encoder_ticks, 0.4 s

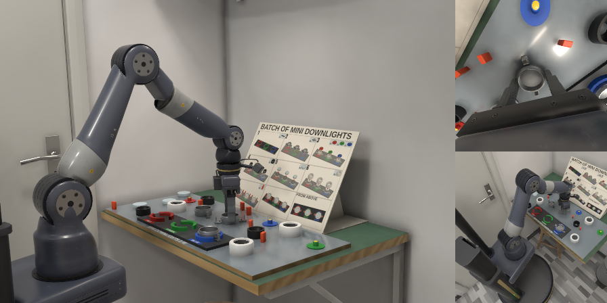R joints 18 38 84 0 58 27, 506 -146 36, 0 0 -100, -71 -71 0, 57. Torso joints 425. Base. Camera -649 -1051 453, 78 61 -16, 61 -79 -3
2254,2481,3008,2047,2703,2355,57,425,0,0,2048

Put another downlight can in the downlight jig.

2250,2429,3035,2047,2729,2473,47,425,0,0,2048
